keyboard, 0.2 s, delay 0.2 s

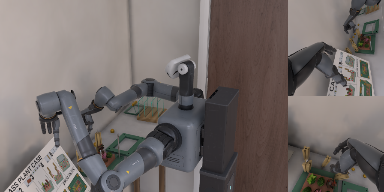R -317 821 1516, -9 98 -17, -83 2 56, 22, tips 17 19 123, 26 73 125, 6 43 75, -13 40 67. L -375 683 1210, 0 100 1, 37 1 -93, 96, tips 17 13 122, 29 -106 123, 6 -107 125, -18 -107 121. Camera 1015, -1 39 92, 100 3 0

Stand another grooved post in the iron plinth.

R> a27 f15 s32 q3 x1
